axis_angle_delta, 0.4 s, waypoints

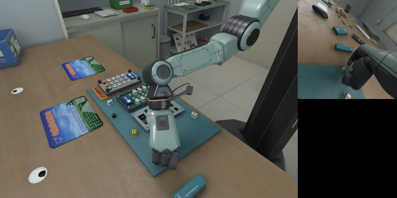R 580 379 25, 0 0 -100, 2 100 0, 8, tips 22 37 129, 23 76 131, 8 52 90, -13 48 80. Base. Camera 656 705 522, -6 -78 -62, -100 9 -2

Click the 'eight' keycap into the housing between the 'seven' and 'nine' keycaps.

position: 0.0 0.0 -0.3; rotation: 0.77 -0.64 0.04 0.3; gripper: 0.8; thumb: 0.0 0.0 0.0; index: 0.0 0.0 0.0; middle: 0.0 0.0 0.0; ring: 0.0 0.0 0.0
base: 0.0 0.0 0.0
